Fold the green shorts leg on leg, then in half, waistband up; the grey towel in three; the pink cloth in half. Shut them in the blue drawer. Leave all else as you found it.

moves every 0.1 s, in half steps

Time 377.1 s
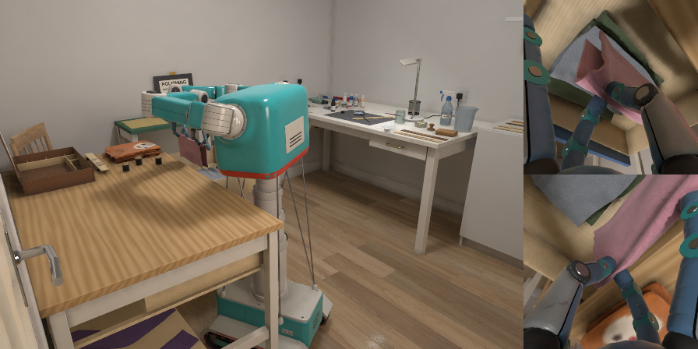C522 R397631725506599491420499440002t500497623i576500622m500513623r425500622e465583743 L426629682494599509420501440004t500504623i581500620m500487623r424500621e400572612

R503526501 L505528502
R503518501500498500500 L504522500500498500500
hold
R502500499
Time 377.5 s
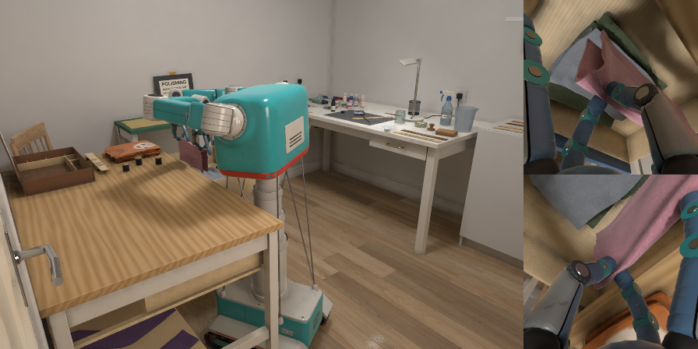C522 R397636725506599491421500439002t500497623i576500622m500513623r425500622e465586743 L427635683494600508420500439004t500504623i581500620m500487623r424500621e401574613

hold
hold
hold
hold
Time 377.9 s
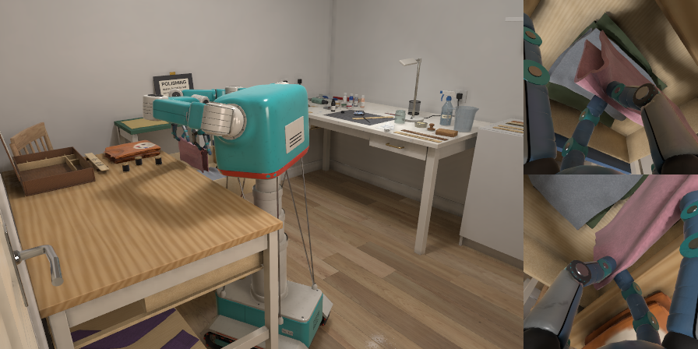C522 R397636725506599491421500439002t500497623i576500622m500513623r425500622e465586743 L427635683494600508420500440004t500504623i581500620m500487623r424500621e401574613

hold
hold
hold
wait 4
R500506500501500502500e503498501 L502508499
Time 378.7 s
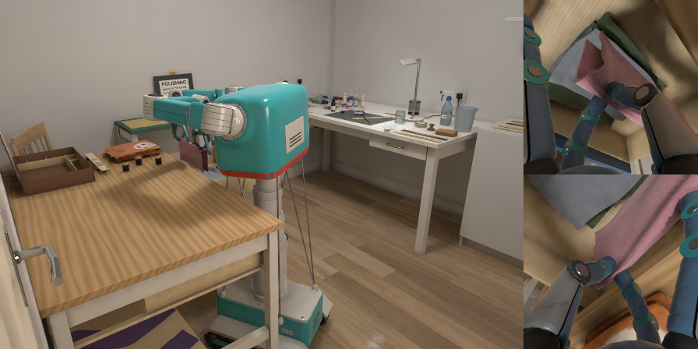C522 R397636725506599492421499439002t500497623i576500622m500513623r425500622e465586743 L427635683494599508420500440004t500504623i582500620m500487623r424500621e401574613

R500518500502500504500 L504518498
R503526501502500504500 L504526498
R503528501500500504500 L504528498
R501530502501500506500 L504528500502500499500
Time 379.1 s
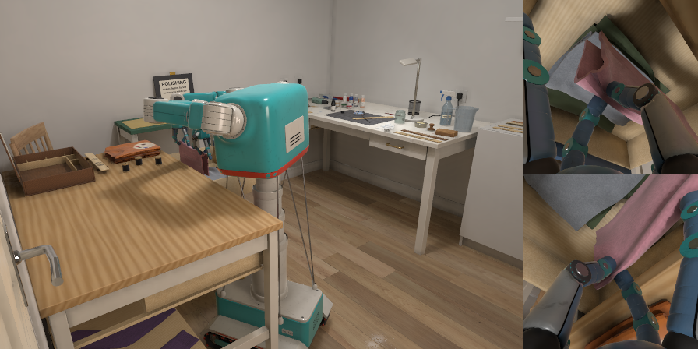C522 R397642725504600492420498439002t500497623i576500622m500513623r425500622e466588744 L427640683494599508420500439004t500504623i582500620m500486623r424500621e401577613

R504530503501500506500 L507530501503500496500
R511530508499500507500 L514530506505502493500
R518532513497500506500 L522530511508502489500
R526528518495500507500 L529526516510502485500
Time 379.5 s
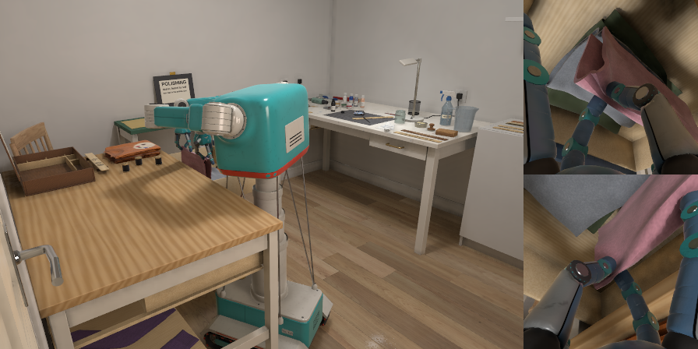C522 R399650727499600491421493440002t500497623i576500622m500513623r425500622e470592747 L430648685500599512420508440004t500503622i582500620m500486624r424500621e401582613

R529524521497500506500 L533522519510502485500
R531522524497502506500 L533522519511502487500
R533524523497502506500 L534524521511502487500
R533526523497500506500 L533528519511502487500
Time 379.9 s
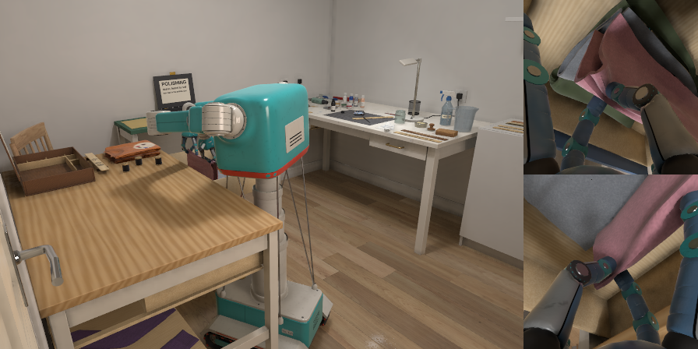C522 R406656731494599488420488441002t500498623i576500622m500513623r425500622e479596753 L437654690510597520421520443004t500503622i582500619m500486624r424500621e402589613

R531528524 L533528519511502487500
R528528523497500504500 L530528518511502487500
R528528523497500506500 L532528517511502487500
R529528521497500506500 L530528518510502488500
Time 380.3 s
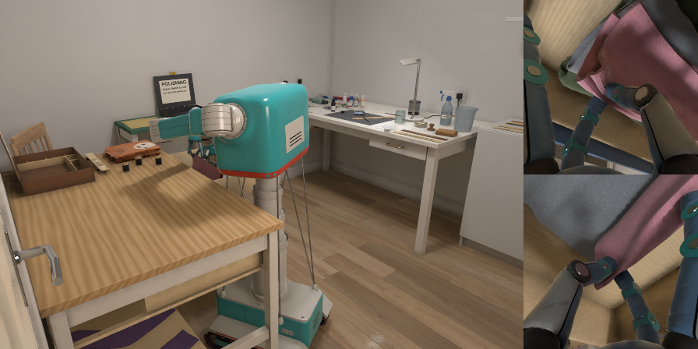C522 R412663736491599485421484441002t500498623i576500622m500513623r425500622e487600757 L442661694519594527422531446003t500503622i582500619m500486624r424500621e404597613

R529528521498500505500 L530528518510502490500
R526526520497500504500e530504514 L529528516510502490500
R525526521496502505500 L528526514509502491500m500522487
R525524521 L528524514507502492500
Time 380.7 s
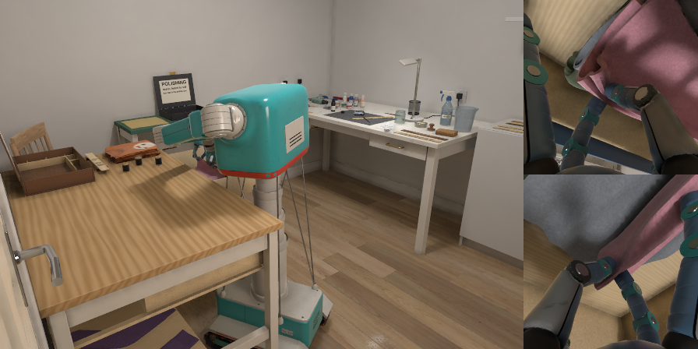C522 R418669740488598483421480442002t500498623i576500622m500513623r425500622e494602759 L448667698525591533424540449003t500503622i582500619m500486624r424500621e408603614

R524520519498500505500 L528522514507500492500
R523518517498500505500 L525520514507500492500
R520516516498500505500 L524516512507502492500
R517512516498500505500 L522512511506502494500
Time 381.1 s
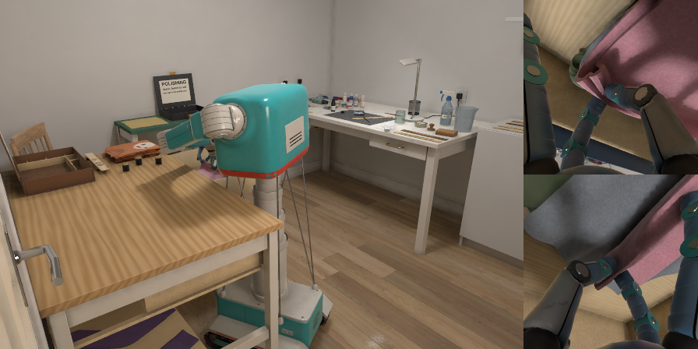C522 R422674743485597481422477442002t500498623i576500622m500513624r425500622e500604761 L452671701531588537426546451003t500502622i582500619m500486624r424500621e411609615

R516508514 L519510510504502495500
R509502509499500503500 L512504505
R502498504 L507498501501500497500
hold
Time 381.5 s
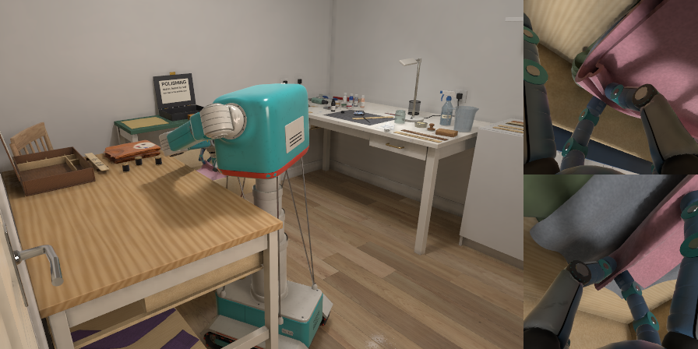C522 R424675744484597480422476442002t500498623i576500622m500513624r425500622e502604762 L454673702532587538427548452003t500502622i583500619m500485624r424500621e413611616

hold
R506496506503500496500t500511493i501500499m500481489r498500499 L510496502501502497500t500491494i504500498m500520488r499500500
R512498510505500493500t500501497i509500495m500489494r491500496 L517494507504502495500t500500497i507500495m500512493r491500496
R517498516508500489500t500490500i516500490m500500499r484500491 L524490512507502492500t500511501i511500492m500502498r487500493
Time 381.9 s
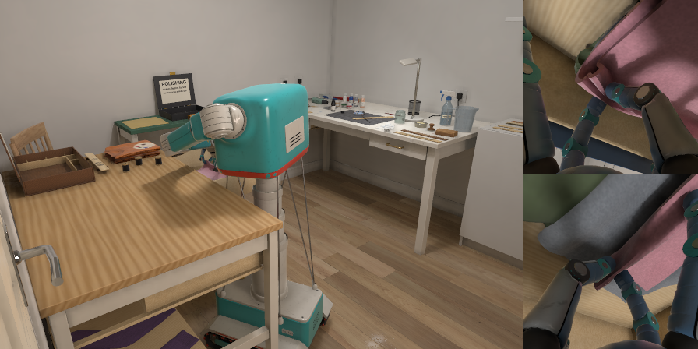C522 R426676745488598482421480442004t500496623i580500620m500512623r420500620e502604762 L456673703535585539427551453005t500504621i586500616m500486624r419500620e414611616

R521496518511500487500t500487500m500504500r485500491 L528486514508502489500t500514501i508500494m500498499r486500491
R525494521511498487500t500487500i513500491m500506500r489500492 L530486518509502491500t500513502i506500495m500496500r490500493
R527494517510498488500i508500494r492500493 L526484518510502490500t500508501i505500496r492500493
R524496515508500489500t500497500m500502500 L522486516509502491500t500502500r494500495
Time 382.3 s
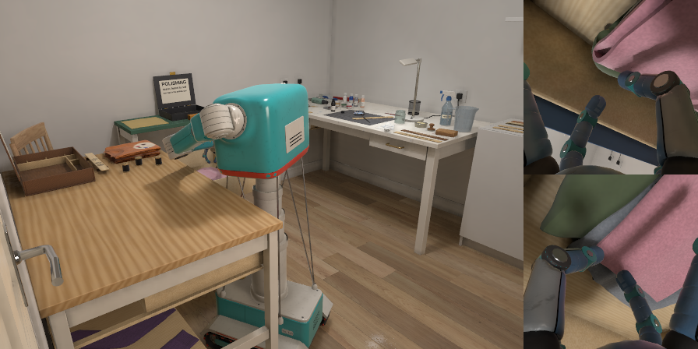C522 R431676750497599490421491440022t500482623i596500609m500517623r406500610e502602762 L462670707542580544431559458021t500519623i594500610m500484623r407500611e416614617

R516496509505500493500t500501500 L515490510506500494500t500499500
Rr499500499 L507492505
Rr500500501
R502496499r499500500
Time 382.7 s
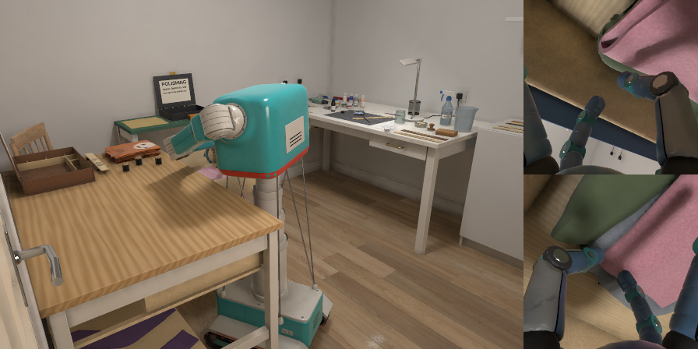C522 R433676751499600491420494440021t500483623i596500608m500517623r404500608e502601763 L463669708543578545432561459021t500517623i596500609m500483623r404500608e417614617

hold
R502494499 L500494500
R502484499503502501500 L495476496499502503500
R501474497505502502500 L488456490497502506500
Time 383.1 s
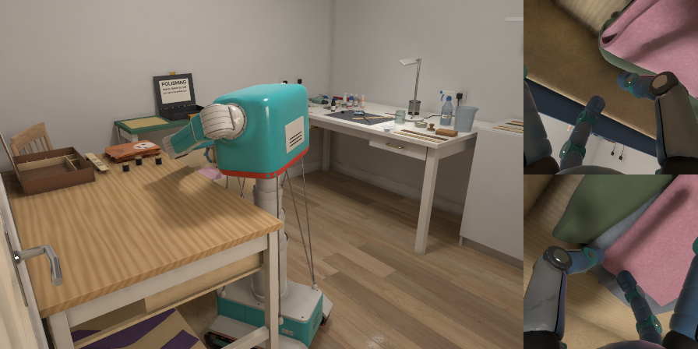C522 R433674751499600493420495440020t500483623i596500608m500517623r403500608e503601763 L462666708542579544431560459021t500517623i596500609m500483623r404500608e416613617

R499466498505502502500 L481444485496502509500
R499460498505504502500 L476440481494504510500
R501456497506504503500 L469438476489504513500
R500454496506504503500 L464436471484504517500
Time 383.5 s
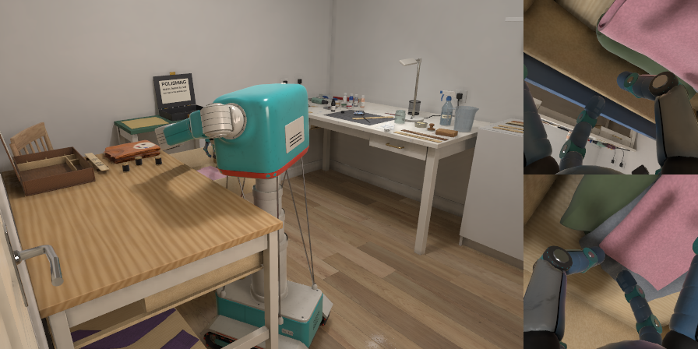C522 R432666750497600497419496442020t500483623i596500608m500517623r403500608e504597764 L456654703536585538425551457021t500517623i596500609m500483623r404500608e410604616

R500450496504506500500 L458434464484506520500
R499448494503506496500 L450436457484506522500
R501446493503506496500 L444438450483506523500
R502446492502508499500 L442438447481506524500
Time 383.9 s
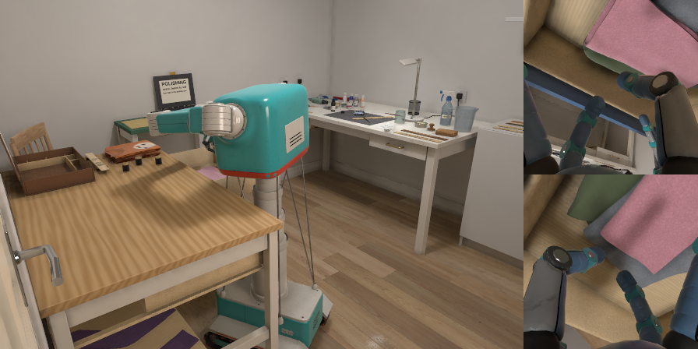C522 R432655749498600500416498446020t500483623i596500608m500517623r403500608e503592765 L444641693523594526416532456021t500517623i596500609m500483623r404500608e403590614

R502446490501508497500 L443440444481506524500
R502446490501508497500 L443442444482508521500
R503446489501510497500 L443444444484512517500
R504448491500512500500 L448446446487518514500
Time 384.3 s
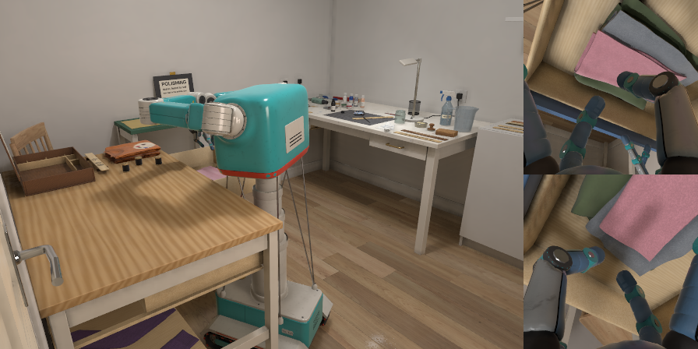C522 R432646748500600500413500451020t500483623i596500608m500517623r403500608e503588766 L433630683511598515411516458021t500517623i596500609m500483623r404500608e398577609

R503450489500512500500e499474503 L452450444486520512500
R503454489500512500500 L456454444488518511500
R505458488500512500500 L460458446490516510500
R506460490500510500500 L464464449490514510500
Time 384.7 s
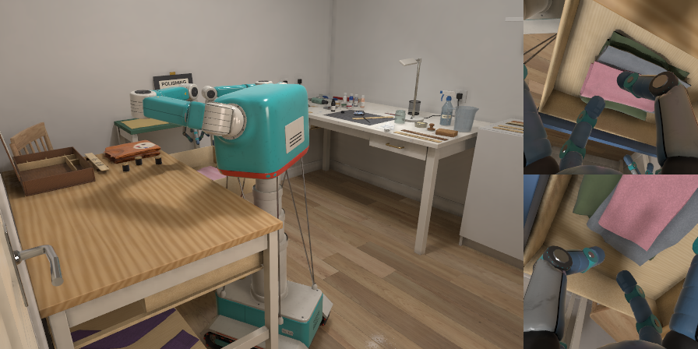C522 R433636745500600500408500460020t500483623i596500608m500517623r403500608e503583766 L422620669504600504405505471021t500517623i596500609m500483623r404500608e393569601

R504464491500508500500 L469470455490514507500
R503470494500506500500 L474474464492512506500
R503482496500504500500 L486484478
R504492498
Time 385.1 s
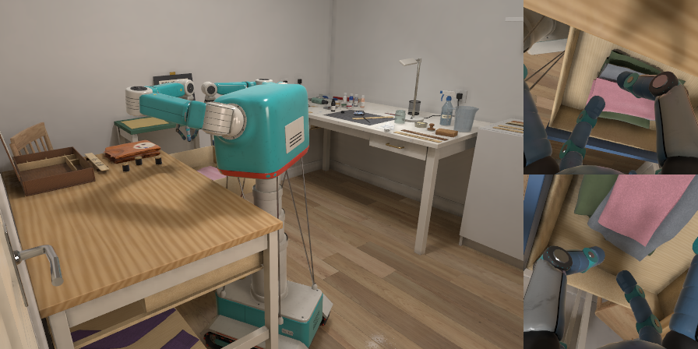C522 R433631744500600500407500463020t500483623i596500608m500517623r403500608e503581766 L418616663500600500403500477021t500517623i596500609m500483623r404500608e391565596

hold
hold
L500496500
Re499518498
Re495538496
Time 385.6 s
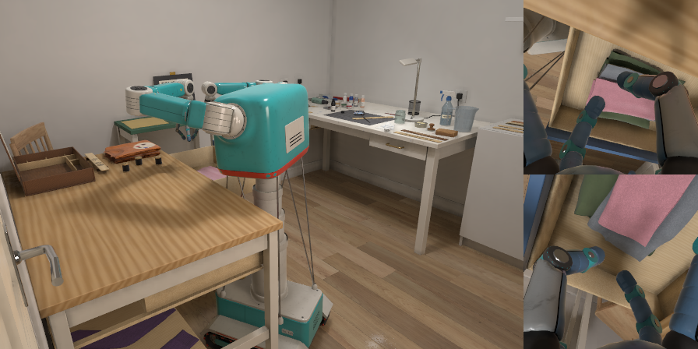C522 R433631744500600500407500463020t500483623i596500608m500517623r403500608e503582766 L417616663500600500403500477021t500517623i596500609m500483623r404500608e391565596

Re495542496
R500496500e494546494
Re493548490
Rt500498500m500502500e492546489
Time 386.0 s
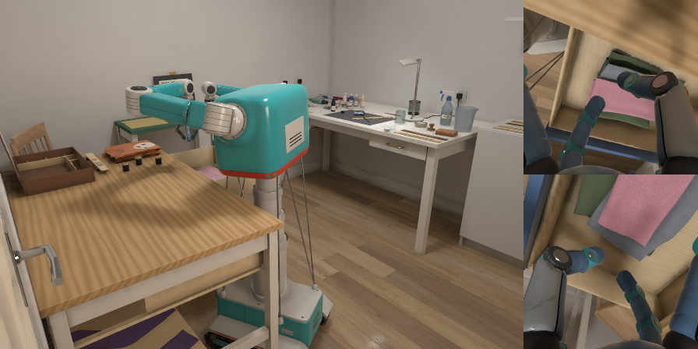C522 R433631744500600500407500463020t500483623i596500608m500517623r403500608e501592765 L417616663500600500403500477021t500517623i596500609m500483623r404500608e391565596

R512496505499500503500t500493500m500507500
R526498511496498509500
R536496517493494513500
R543498520493494513500
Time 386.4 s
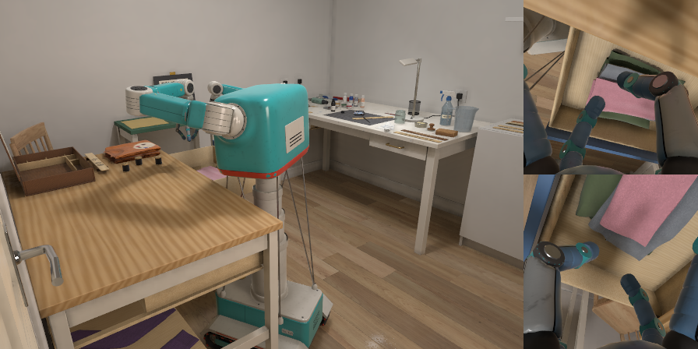C522 R439631747493600496408493461033t500477623i596500608m500523623r403500608e509595766 L418616663500600500403500477021t500517623i596500609m500483623r404500608e391565596

R546498523491494514500
R549498524490492515500
R553496524489492517500
R556496524489492517500
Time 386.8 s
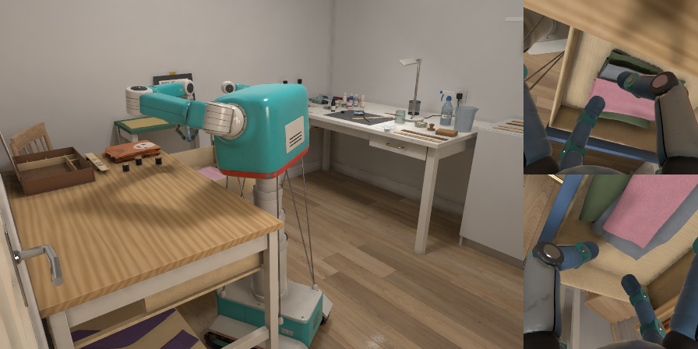C522 R449631752482598488412479458034t500476623i596500608m500524623r403500608e527592768 L418616663500600500403500477021t500517623i596500609m500483623r404500608e391565596

R556496524489492517500
R556498524487492518500
R556500524486492521500
R553502524487492523500
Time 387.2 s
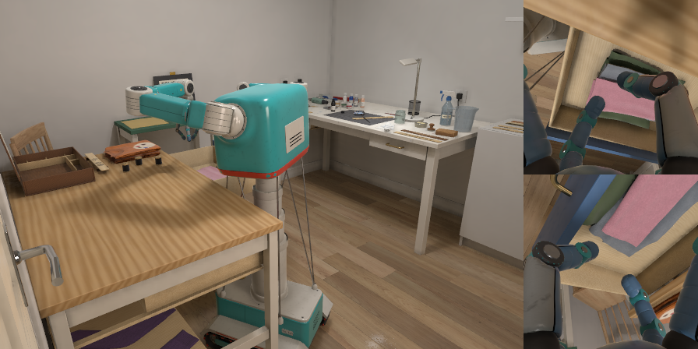C522 R459631757470593479418464456034t500476623i596500608m500524623r403500608e547585765 L418616663500600500403500477021t500517623i596500609m500483623r404500608e391565596

R556508524486492525500e585524468
R562520528485494526500e582572458
R569536531483494527500e577586450
R568544529484494529500e567578446
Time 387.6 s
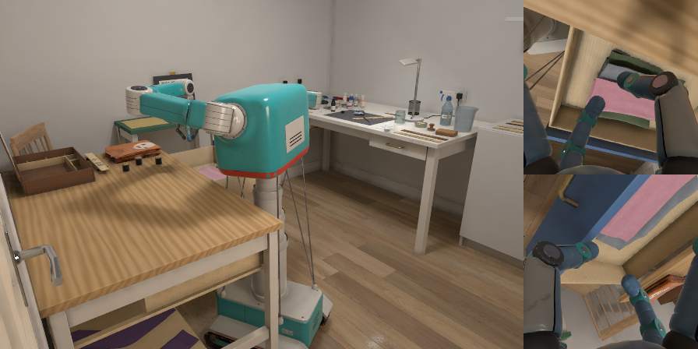C522 R473637763452581466431441458034t500476623i596500608m500524623r403500608e565596757 L418616663500600500403500477021t500517623i596500609m500483623r404500608e391565596

R562550523484494529500
R552554517484494529500
R538554512486496528500
R522552504485496526500
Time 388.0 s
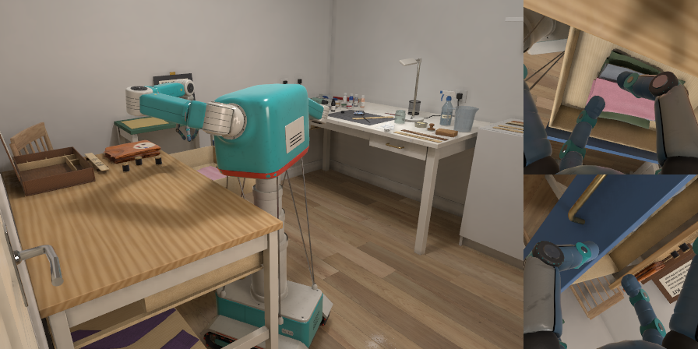C522 R483647766438566457445425463034t500476623i596500608m500524623r403500608e573612746 L418616663500600500403500477021t500517623i596500609m500483623r404500608e391565596

R513550495485496524500
R508552494486498521500
R506552494487500518500
R504552495488500516500
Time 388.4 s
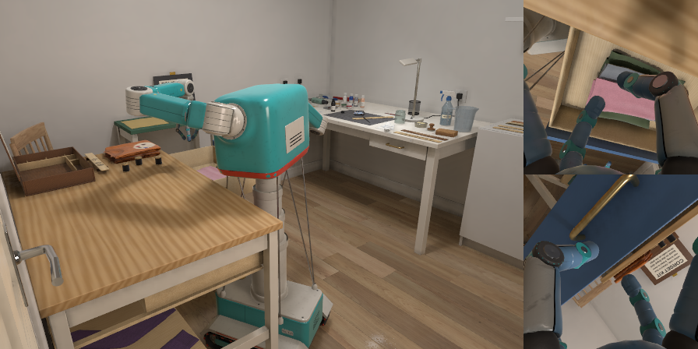C522 R484660765429548449460413472034t500476623i596500608m500524623r403500608e571624739 L418616663500600500403500477021t500517623i596500609m500483623r404500608e391565596

R504550495490500515500
R504548495490500515500
R504544495490500512500
R504540495492500511500
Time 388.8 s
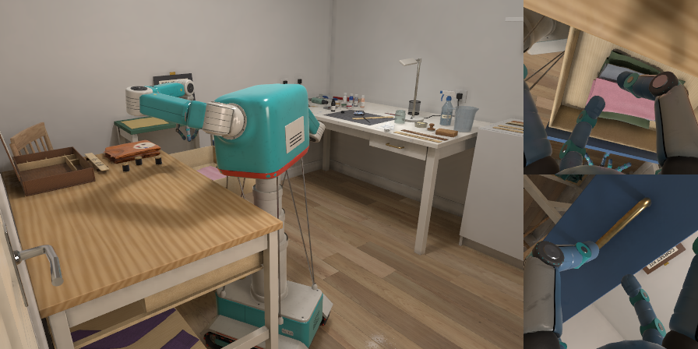C522 R485670764424537446470407479034t500476623i596500608m500524623r403500608e566632735 L418616663500600500403500477021t500517623i596500609m500483623r404500608e391565596

R503528496495500507500
R502512499497500504500
hold
hold
hold
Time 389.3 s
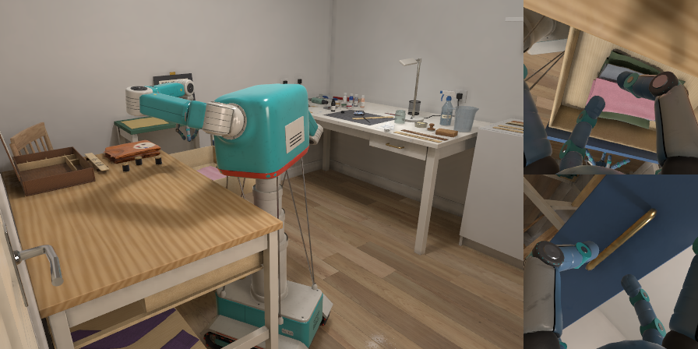C522 R485673764423534445472406480034t500476623i596500608m500524623r403500608e563634734 L418616663500600500403500477021t500517623i596500609m500483623r404500608e391565596

hold
hold
R501494502
hold
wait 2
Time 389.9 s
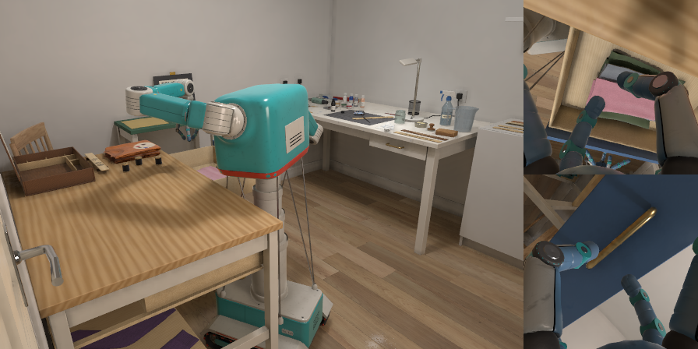C522 R485673764423534445472406480034t500476623i596500608m500524623r403500608e563634735 L418616663500600500403500477021t500517623i596500609m500483623r404500608e391565596

R491502491
R479506482
R469506476
R466506475e493508495
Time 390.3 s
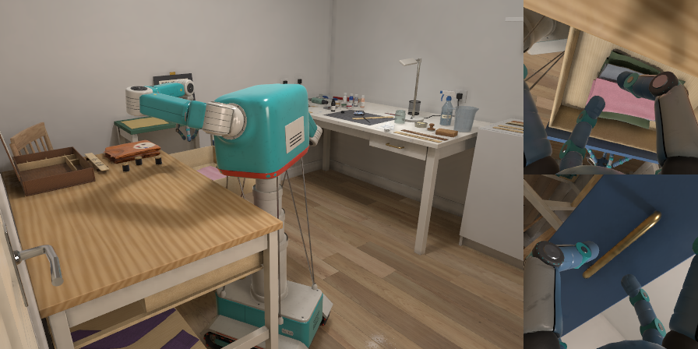C522 R480675760423534445472406480034t500476623i596500608m500524623r403500608e562636733 L418616663500600500403500477021t500517623i596500609m500483623r404500608e391565596

R464506471e493508495
R464504474
R467500477
R474498480
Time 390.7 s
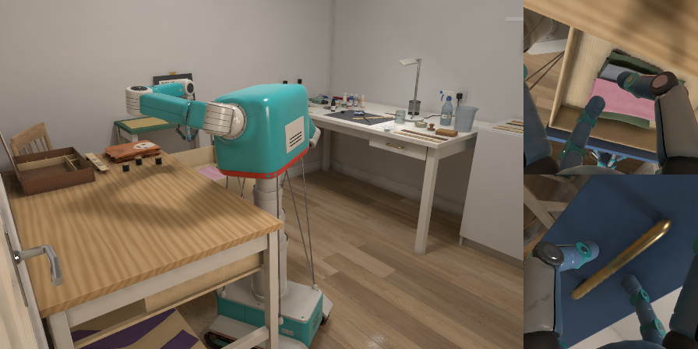C522 R473676755424534445472406480034t500476623i596500608m500524623r403500608e560638732 L418616663500600500403500477021t500517623i596500609m500483623r404500608e391565596

R486498487
hold
hold
R500496500
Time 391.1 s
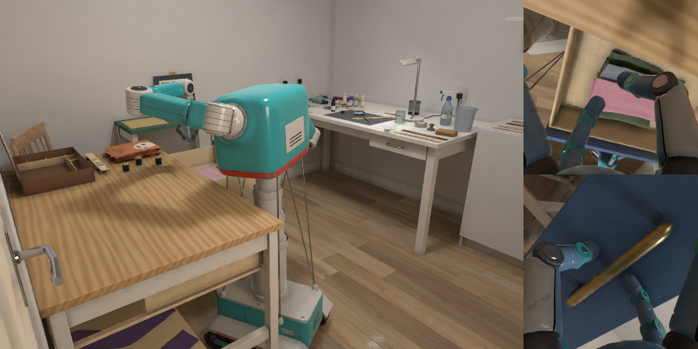C522 R472676754424534445472406480034t500476623i596500608m500524623r403500608e560639732 L418616663500600500403500477021t500517623i596500609m500483623r404500608e391565596

hold
hold
R496496497
R492496493
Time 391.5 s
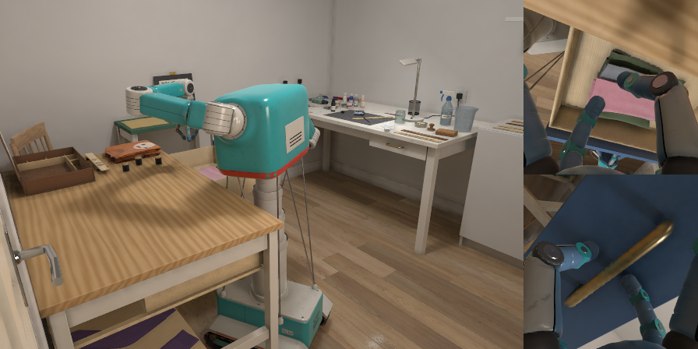C522 R471676753423534445472406480034t500476623i596500608m500524623r403500608e559639732 L418616663500600500403500477021t500517623i596500609m500483623r404500608e391565596

R486498487
R480498484
R473498478
R468498474
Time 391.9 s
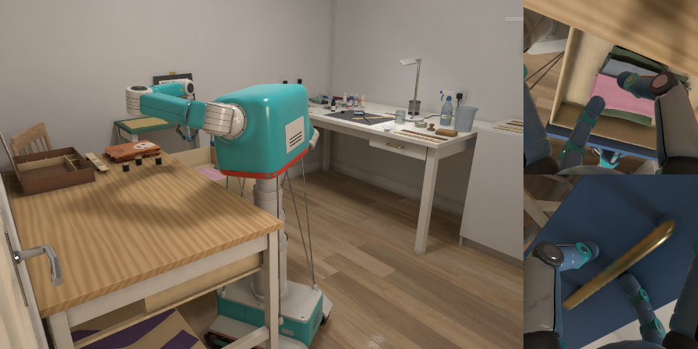C522 R466676750423534445472406480033t500476623i596500608m500522622r403500608e558640731 L418616663500600500403500477021t500517623i596500609m500483623r404500608e391565596

R463498472m500502502
R458498468m500503502
R454496465
R453496464m500504502
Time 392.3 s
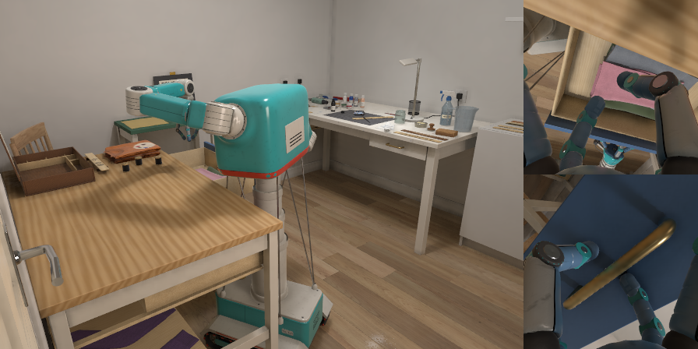C522 R458676744423534445472406480032t500476623i596500608m500522622r403500608e555642730 L418616663500600500403500477021t500517623i596500609m500483623r404500608e391565596

R450496461m500505502
R446498458
R442498456m500506502
R440496455
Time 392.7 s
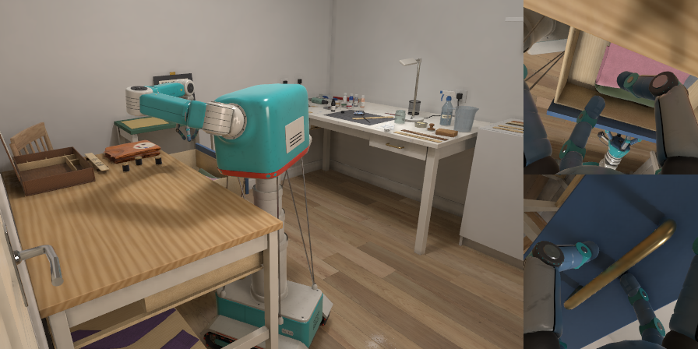C522 R446676736424534445472406480033t500476623i596500608m500522623r403500608e549645729 L418616663500600500403500477021t500517623i596500609m500483623r404500608e391565596

R440496455m500506502
R440496455e465510498
R440496455
R440496455m500507502
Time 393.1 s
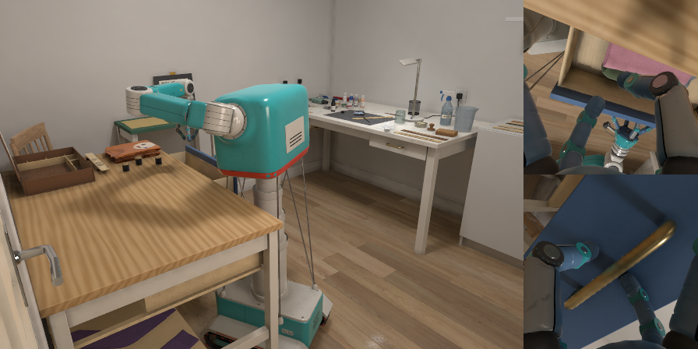C522 R433676727424534445472406480033t500476623i596500608m500522623r403500608e541648728 L418616663500600500403500477021t500517623i596500609m500483623r404500608e391565596

R440496455
R440496455m500507503
R441496457
R442496459m500507503
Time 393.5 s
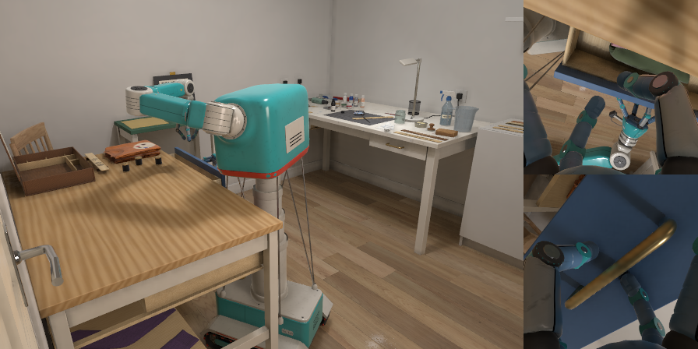C522 R422676718424534445472406480033t500476623i596500608m500523623r403500608e531650726 L418616663500600500403500477021t500517623i596500609m500483623r404500608e391565596

R444496459500502500500
R447496460m500507502
R449494464
R452496465
